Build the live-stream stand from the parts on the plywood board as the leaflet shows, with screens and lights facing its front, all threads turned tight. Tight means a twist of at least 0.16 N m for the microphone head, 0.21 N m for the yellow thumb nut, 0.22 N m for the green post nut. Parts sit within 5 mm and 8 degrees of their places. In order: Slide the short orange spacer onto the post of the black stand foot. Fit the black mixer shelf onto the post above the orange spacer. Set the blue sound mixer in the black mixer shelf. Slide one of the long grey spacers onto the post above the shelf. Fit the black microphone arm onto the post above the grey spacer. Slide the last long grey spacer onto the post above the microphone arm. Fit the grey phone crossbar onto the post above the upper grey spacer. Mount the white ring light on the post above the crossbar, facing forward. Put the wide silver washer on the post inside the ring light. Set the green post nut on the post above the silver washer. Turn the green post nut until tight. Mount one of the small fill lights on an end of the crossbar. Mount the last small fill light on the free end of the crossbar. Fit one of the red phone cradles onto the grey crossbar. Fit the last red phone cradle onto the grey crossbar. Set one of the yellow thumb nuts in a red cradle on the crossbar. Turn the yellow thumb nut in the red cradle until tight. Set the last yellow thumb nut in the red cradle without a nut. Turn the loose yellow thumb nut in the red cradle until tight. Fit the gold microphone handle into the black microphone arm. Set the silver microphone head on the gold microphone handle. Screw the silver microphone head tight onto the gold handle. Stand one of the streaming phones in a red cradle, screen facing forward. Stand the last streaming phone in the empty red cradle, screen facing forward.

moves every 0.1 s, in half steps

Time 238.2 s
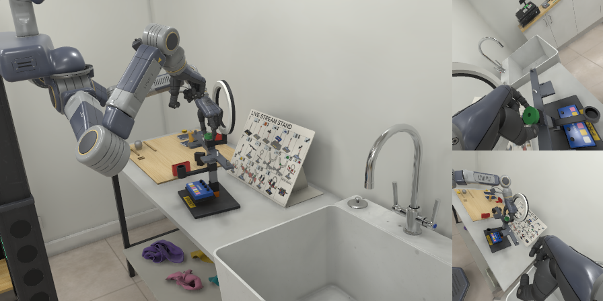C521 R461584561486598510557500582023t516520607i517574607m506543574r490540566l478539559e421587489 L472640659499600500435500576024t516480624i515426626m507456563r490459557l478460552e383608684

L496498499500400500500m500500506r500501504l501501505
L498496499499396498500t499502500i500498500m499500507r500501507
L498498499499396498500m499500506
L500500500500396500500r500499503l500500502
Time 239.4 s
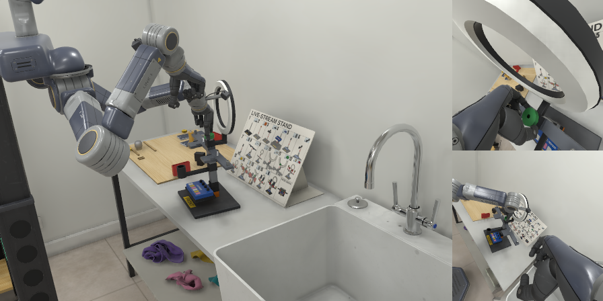C521 R461584560486598510557500582023t516520607i517574607m506543574r490540566l478539559e421587489 L472639658501600500490500400022t515480624i515428626m506456574r490460566l478461559e397607658

Lt501493499i501508498m500500498r500500499l501500499
L494498502500504500500t501487498i502513497m500500497r500500497l500500497
L496500501500536500500t501485497i502515496m500500497l501500497
L496500501500576500500i501513497m500500497r500500497e458536557
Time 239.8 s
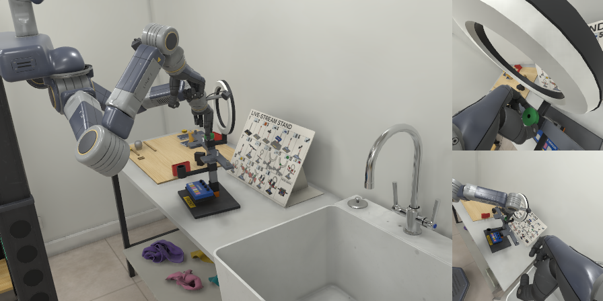C521 R461584561486598510557500582023t516520607i517574607m506543574r490540566l478539559e421587489 L472639658500600501482501402019t516478624i516432625m506456572r490460564l479461557e396609660

L496500501498600501500t500485497i501513497m500500497r500500497l501499498
L496500501498608501500t500486497m500500497l500500498
L496500501500610500500t499487497i501512497m500500497r500500497l500500498
L494500502500610500500t499489498i502511498m500500497r500500497l500500498e445518557
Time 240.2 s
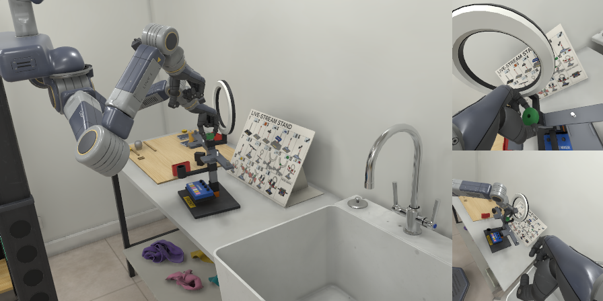C521 R461584561486598510557500582023t516520607i517574607m506543574r490540566l478539559e421587489 L472639658500600500418500443018t516477624i515431625m506456568r491460561l479461555e383617674

L494498502499610498500t498491498i501509498m500500497l500499498
L497498503498608499500t498493498i501509498m500500497r500499498l500499498
L497500503498606501500t498494499i501508499
L497498503498604501500t498495499i501507499m500499498r499499499l500499499
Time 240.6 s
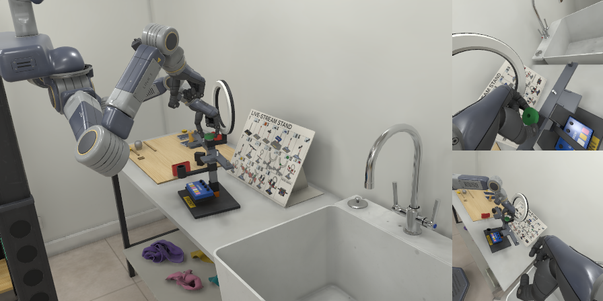C521 R461584561486598510557500582023t516520607i517574607m506543574r490540566l478539559e421587488 L472640658499600500402499521019t516477624i515430625m506456564r491460558l479460552e376616683

L495498504498604499500t499497500i501504500m500499500
L497500505498606499500t501500500i500501500m500500501r500501501l500500501
L497498503498586499500t500502500i500499500l500501501
L497496503498544499500t500503500i500498500
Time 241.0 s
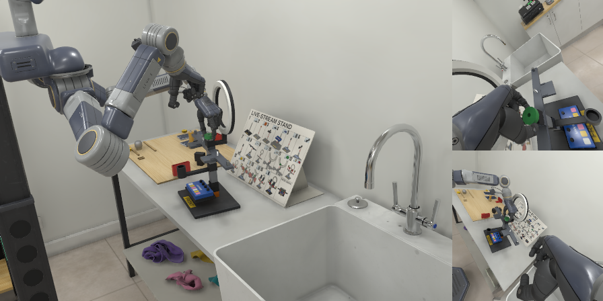C521 R461584561486598510557500582023t516520607i517574607m506543574r490540566l478539559e421587489 L472639658500600500442500581021t517478624i514428626m506456565r490460559l478459553e384606685

Lt499504500i500497500
L496498499t499505500i500496499m500500503r500500502l500500501
Li501496499m500501506l500500502
Lm500500506r500499504
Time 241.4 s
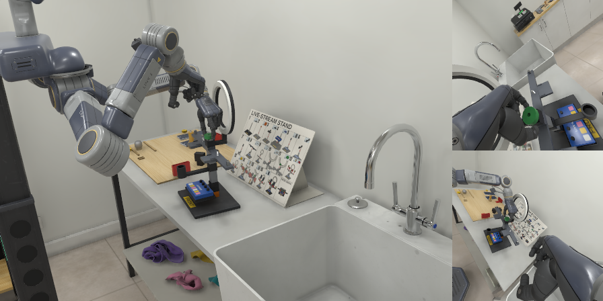C521 R461584561486598510557500582023t516520607i517574607m506543574r490540566l478539559e421587489 L471639658500600499446501584027t516482624i515424625m506457568r491460560l478460554e385605684

Lt499501500i500499500m500500506r500499504l501502503
L498498501l501502503
Ll501501503
Lm500500501r499500502
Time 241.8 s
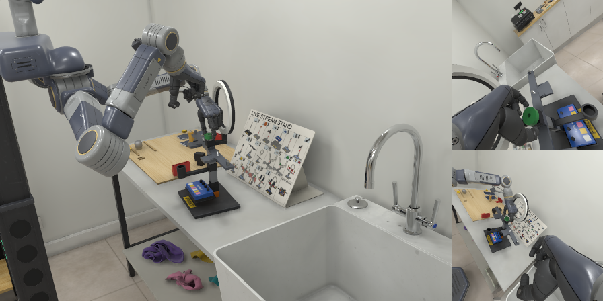C521 R461584561486598510557500582023t516520607i517574607m506543574r490540566l478539559e421587489 L472639658500600499446501584029t515483624i515423625m506457574r490460564l479462558e386605684

hold
Ll500500501
L498498501501496502500r500500501l500500501
L498500501501460502500
L496500501502418499500e451544511
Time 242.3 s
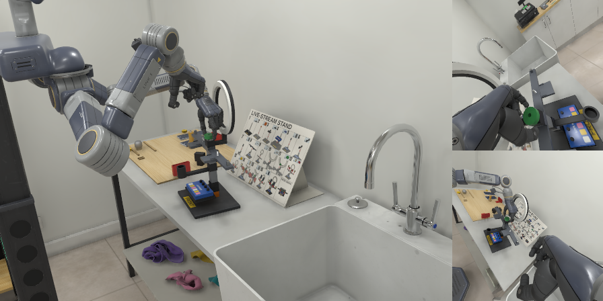C521 R461584561486598510557500582023t516520607i517574607m506543574r490540566l478539559e421587489 L472639658499600500436500577029t515483624i515423625m506457574r490460566l479461559e384607685

L494500500500402500500
L495498497499400498500
L496498499500398500500
L498498499500396500500
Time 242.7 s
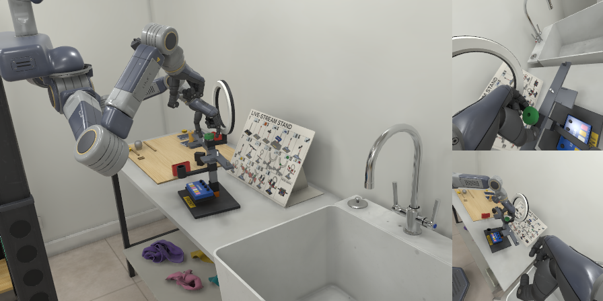C521 R461584561486598510557500582023t516520607i517574607m506543574r490540566l478539559e421587489 L471639658500600500401500512029t515483624i515423625m506457574r490460566l479461559e376616683

L499500498500394500500
L500502500500392500500
L498500501502390501500e558480449
L496498501502390501500
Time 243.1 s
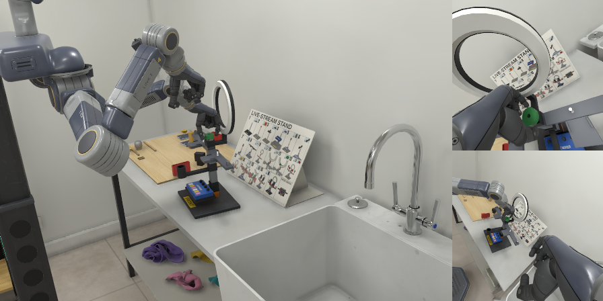C521 R461584561486598510557500582023t516520607i517574607m506543574r490540566l478539559e421587489 L472640658501600499423500436029t515483624i515423625m506457574r490460566l479461559e384616673

L496498501501390502500t500495500i501505500
L496500499501390502500
L495498497502414501500t500495500
L495498497501460502500t500501500i500504500
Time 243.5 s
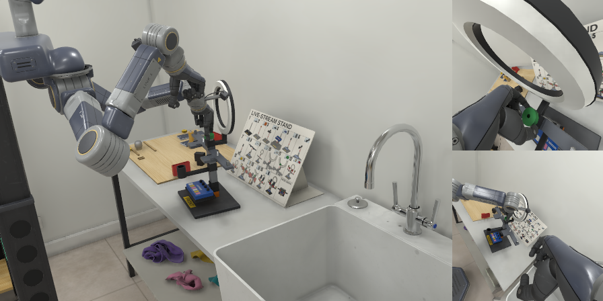C521 R461584560486598510557500582023t516520607i517574607m506543574r490540566l478539559e421587489 L472639658501600500489500401023t515479624i516427625m506457574r490460566l479461559e397607659

Lt500498500i500502500
L495500504501502502500t500493499i500507499m500500498r500500498l500499499
L494500502500526500500t501487498i501511498m500500497r500500497l501500497e487510522
L496498501500568500500t501485497i501513497m500500497
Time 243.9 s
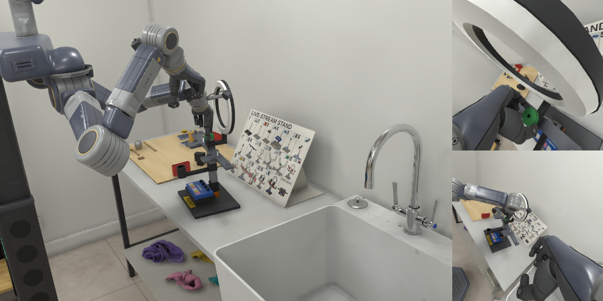C521 R461584561486598510557500582023t516520607i517574607m506543574r490540566l478539559e421587489 L472639658500600500485500401019t516477624i515430625m506457572r490460564l479461558e396608660

L496498501500598500500i501513497m500500497r500500497l501499497
L496500501500608500500t500486497i502513497m500500497r500500497l501499497e436540569
L496500501500610500500m500500497
L496498501498610501500m500500497r500500497l500500498
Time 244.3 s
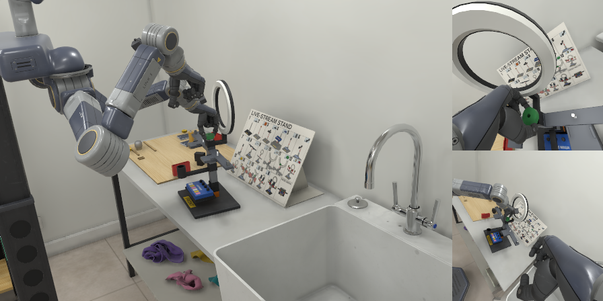C521 R461584561486598510557500582023t516520607i517574607m506543574r490540566l478539559e421587489 L472639658500600501420500440018t516476624i516430625m506457568r490460561l479460554e383616674

L496498501498608499500m500500497l500500498
L496498501498606499500e467494546
L496498501498606499500t499487497m500500497r500499497l500499498
L496498501498606499500
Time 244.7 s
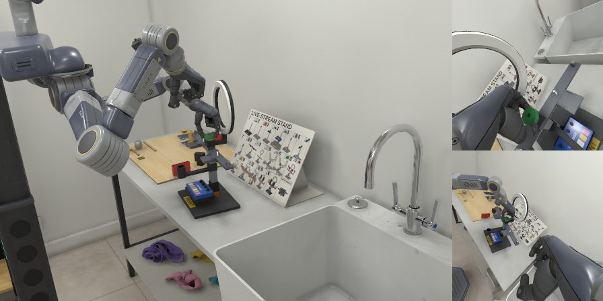C521 R461584561486598510557500582023t516520607i517574607m506543574r490540566l478539559e421587489 L472640658500600500402500518018t516476624i516430625m506457565r490460558l479460552e376616684

L496498501498604501500t500493499i501508499m500500499r500500499
L497498503498604501500t500499500i500501500m500500501r500501501l500501501
L499498502498592499500t501501500i500499500m500500502l500501501
L498498501498550499500t500503500i500498500r500500502
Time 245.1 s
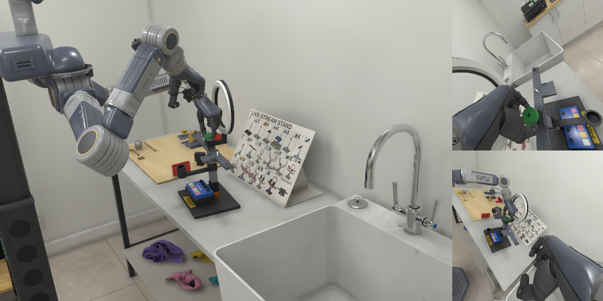C521 R461584561486598510557500582023t516520607i517574607m506543574r490540566l478539559e421587489 L472640658500600500440500580020t516477625i515428625m506457565r490460558l478460552e384606686

L496498501498500501500t499504500i500497500r500500501
L496498501501446502500t499506500i500495500m500500502r500500502l501500501
L496498499500410500500t499505500i500496500m500500505l500500502
L495498497499398498500i500498500m500500506r500500502l500501505e460558482
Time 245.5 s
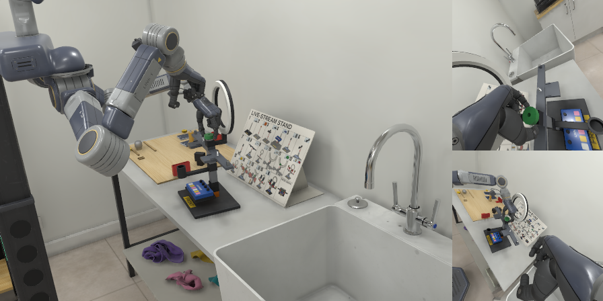C521 R461584561486598510557500582023t516520607i517574607m506543574r490540566l478539559e421587489 L472640658500600500418500558027t516483625i515424625m506457568r490460560l479460553e379611686

L496498499500396500500m500500505r500500502
L498498501500394500500m500500504r500500502l500500502
L500498500500394500500r500500502l501500502
L500500500500392500500r500500502
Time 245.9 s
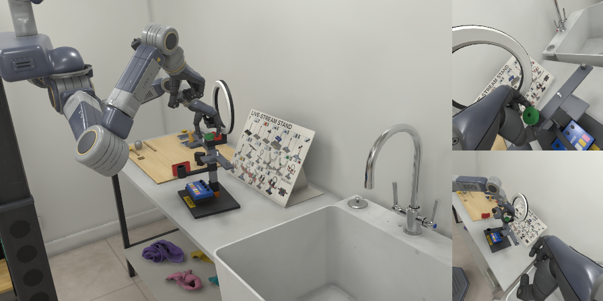C521 R461584560486598510557500582023t516520607i517574607m506543574r490540566l478539559e421587489 L471639658500600499402500482029t515484624i515423625m506457574r490460562l478461557e377619679

L498500501501390502500r500500502
L498500501502390501500r500500502l500500501
L498498501502390501500t500495500i500504500r500500502l500500501
L496498499501390502500i500505500e571448433
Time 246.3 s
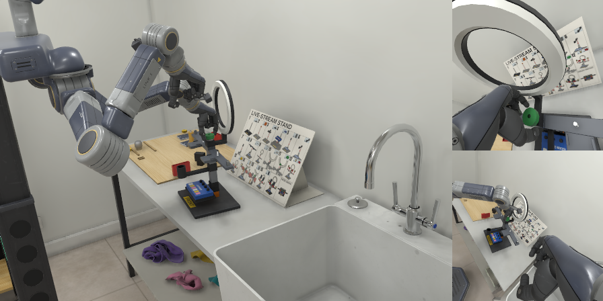C521 R461584561486598510557500582023t516520607i517574607m506543574r490540566l478539559e421587489 L472639659501600499447500415028t515483624i515424625m506457574r490460565l479461559e389615666

L496498499501398502500t500495500
L496498499502436501500t500495500i500504500
L495500497502478501500t500496499i500503499
L494498502501496502500t500491498i500509498m500500497r500499498l500499498
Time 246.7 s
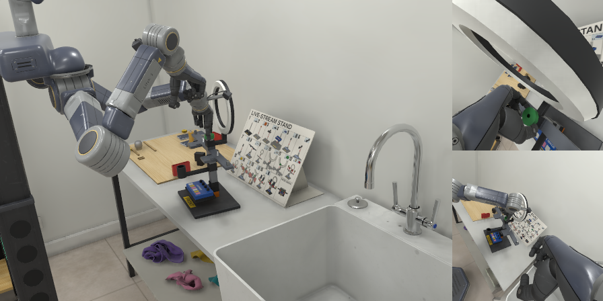C521 R461584560486598510557500582023t516520607i517574607m506543574r490540566l478539559e421587489 L472640658501600501494501400020t515477624i515429625m506457574r490460565l479461559e397607657

Lt501487497i502514497r500500497l501500497
Lt500486497i501513497m500500497
L496498501500508500500t500486497m500500497r500500497l501499497
L498498501500546500500m500500497r500500497l501500497
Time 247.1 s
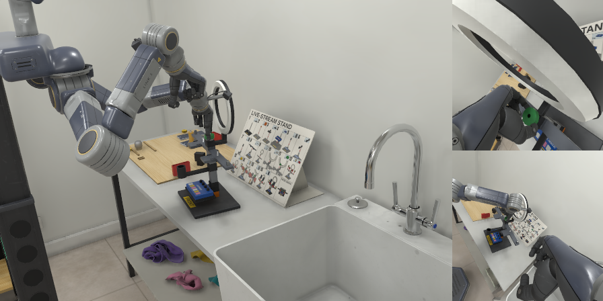C521 R461584561486598510557500582023t516520607i517574607m506543574r490540566l478539559e421587489 L472639658500600500492500400018t516477624i515431625m506457570r491460562l479461556e397607657

L499500502499588498500m500500497
L497500503498608499500i502512497m500500497r499500497l500500498e437548571
L495500504498610501500
L496500501500610500500t500487497i502512498m500500497r500499497l500499498
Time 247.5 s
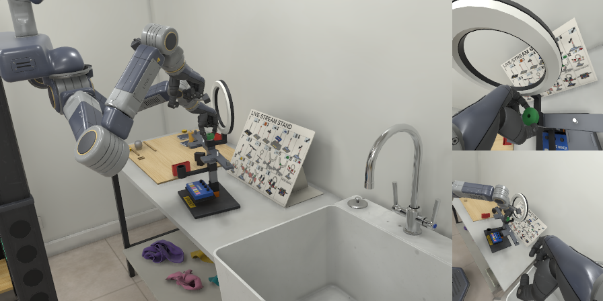C521 R461584561486598510557500582023t516520607i517574607m506543574r490540566l478539559e421587489 L472640658500600500434500425018t516476624i515431625m507457567r490460559l479461554e385617671

L496500501499610498500e448514554
L496498501498608499500
L496500501498606501500t499489498i502511498m500499498r499499499l500499499
L497500503498604501500t498491498i501510498
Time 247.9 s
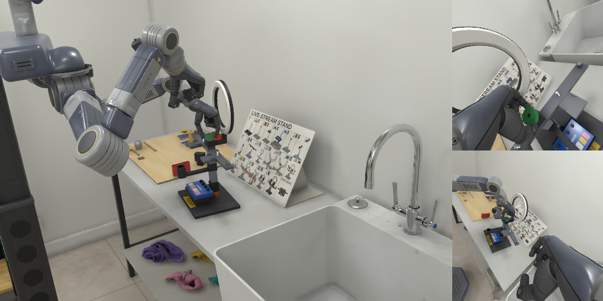C521 R461584561486598510557500582023t516520607i517574607m506543574r490540566l478539559e421587489 L472640658499600500400499508018t516476624i515430625m507456564r490459557l479460552e376618681

L497500503498604499500t499493499i501507499
L497500503498604499500t499497499i500503499m500500501r501500500
L497498503498604501500t500501500i500499500m500501501l500501501
L499498502498572501500t500502500i500499500
